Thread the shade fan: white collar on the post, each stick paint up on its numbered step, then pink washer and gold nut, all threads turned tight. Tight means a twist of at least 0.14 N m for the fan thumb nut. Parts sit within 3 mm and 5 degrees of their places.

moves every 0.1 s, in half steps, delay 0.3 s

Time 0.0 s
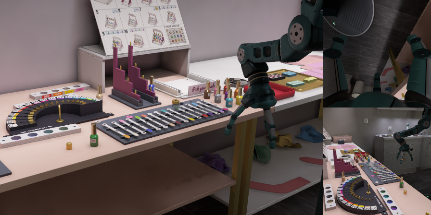C520 R577632571500600500462500592148t500416653i573542653m427542653e594548532

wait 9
R500500500500502500500
R497500497502508501500t500506500i495497500m505497500
R494498494504516501500t500512500i490494500m510494500
R489498490506526502500t500511500i490494500m510494500
R487496489507532504500t500509500i491495500m509495500
R485490487507534504500t500506500i491495500m509495500
R487486487505536504500t500505500i491495500m509495500
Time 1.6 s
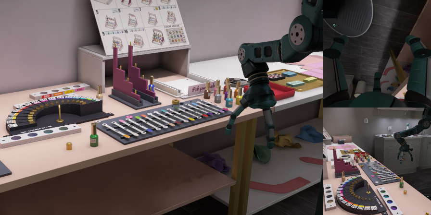C520 R576632570500600502469498595134t500425653i565538653m435538653e596548530

R487480487503536503500t500505500i491495500m509495500
R489478488503536505500t500507500i491495500m509495500
R490474486501536504500t500508500i491495500m509495500
R490472486499538504500t500508500i490494500m510494500
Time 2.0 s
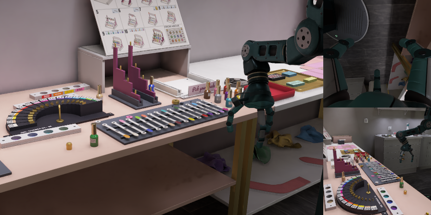C520 R573630568498600507495493600112t500433653i555532653m445532653e598549524

R490470486499538504500t500508500i490494500m510494500
R491470489497536503500t500508500i490494495m510494495
R491470489497536501500t500508500i490494490m510494490
R491472489496536501500t500508500i490494486m510494486
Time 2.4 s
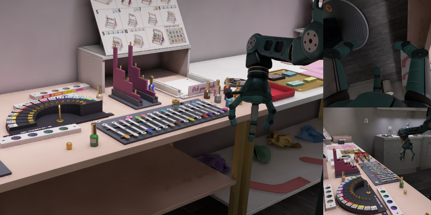C520 R571625566498600508518493598093t500441653i545526653m454526653e600550520

R491472489496536501500t500511494i490494488m510494488
R493472489496536501500t500512490i491495493m509495493
R494474487496536501500t500512487i491495497m509495497
R491476489496536501500t500512489i495497499m505497499
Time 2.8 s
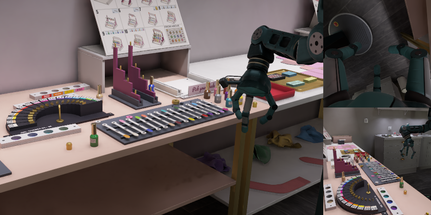C520 R568618563499600506546496589062t500452653i530517641m470517641e603550514

R491478489494534500500t500510493i495497500m505497500
R492480491494532500500t500507497i497498500m503498500
R494484494496524499500t500505499
R497492497498514499500t500505500
